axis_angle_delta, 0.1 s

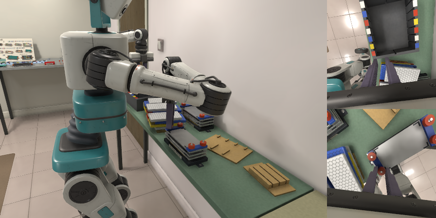R 321 -73 88, -1 0 -100, -55 -83 1, 23. L 300 336 177, 0 0 -100, 99 11 0, 23. Base. Camera 1 -863 500, 32 87 -37, 94 -33 2

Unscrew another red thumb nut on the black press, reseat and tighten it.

right rotation: 0.00 0.00 1.00 24.8; gripper: 1.8
base: 0.0 0.0 0.0
